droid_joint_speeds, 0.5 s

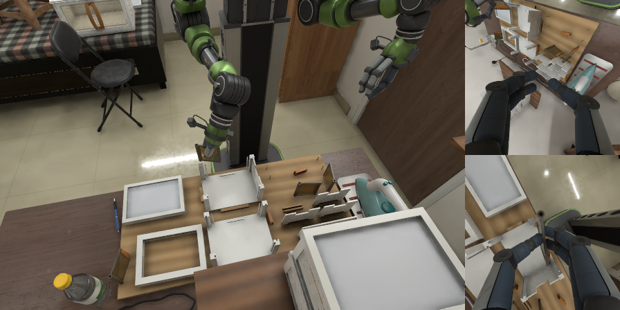R joints -10 -21 114 -30 -76 -153, 325 -256 211, -28 -24 -93, -91 37 18, 0, tips 0 -5 144, 12 7 146, -12 7 146. L joints 17 -21 142 0 -108 -92, 354 213 379, 33 -57 -76, -8 78 -62, 17, tips 0 18 145, 12 -16 147, -12 -16 147. Torso joints 831. Base. Camera 830 -273 842, -59 11 -80, 20 98 -1

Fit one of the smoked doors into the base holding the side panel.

[-0.16, -0.13, 0.08, 0.06, 0.24, -0.28, 1.00, 0.000, 0.000, 0.002, 0.000, -0.002, -0.002, 0.000, 0.000, 0.000, 0.00, 0.00, 0.00, 0.00, 0.00, 0.00, 0.86, 0.000, 0.000, 0.000, 0.000, 0.000, 0.000, 0.000, 0.000, 0.000, 0.000, 0.000, 0.000, 0.000]
